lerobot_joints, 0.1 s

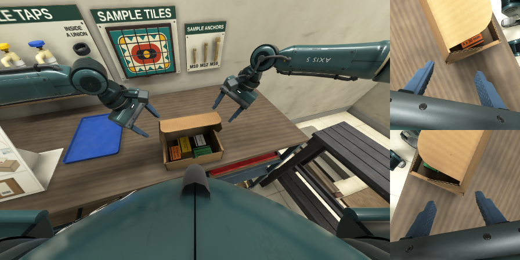R joints 106 41 -110 98 -65 61 -93, 474 -107 981, -1 38 -92, 60 74 30, 68. L joints 102 59 -103 123 94 -62 127, 413 156 980, 18 -34 -92, -87 38 -31, 70. Torso joints 391. Base. Head 0 50. Camera 106 0 1315, 64 0 -76, 0 -100 0
{"right_j1.pos": 105.8, "right_j2.pos": 40.5, "right_j3.pos": -110.1, "right_j4.pos": 98.5, "right_j5.pos": -64.5, "right_j6.pos": 61.4, "right_j7.pos": -93.2, "right_grip.pos": 62, "left_j1.pos": 102.3, "left_j2.pos": 58.8, "left_j3.pos": -103.0, "left_j4.pos": 122.8, "left_j5.pos": 93.9, "left_j6.pos": -61.9, "left_j7.pos": 127.2, "left_grip.pos": 63, "t1.pos": 391.0, "forward.pos": 0.0, "left.pos": 0.0, "turn_left.pos": 0.0, "pan.pos": 0.0, "tilt.pos": 49.9}

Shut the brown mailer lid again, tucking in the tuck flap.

{"right_j1.pos": 104.7, "right_j2.pos": 38.5, "right_j3.pos": -110.5, "right_j4.pos": 99.0, "right_j5.pos": -66.0, "right_j6.pos": 59.2, "right_j7.pos": -90.8, "right_grip.pos": 60, "left_j1.pos": 100.6, "left_j2.pos": 55.1, "left_j3.pos": -103.5, "left_j4.pos": 121.9, "left_j5.pos": 91.2, "left_j6.pos": -60.2, "left_j7.pos": 130.4, "left_grip.pos": 61, "t1.pos": 391.0, "forward.pos": 0.0, "left.pos": 0.0, "turn_left.pos": 0.0, "pan.pos": 0.0, "tilt.pos": 49.9}
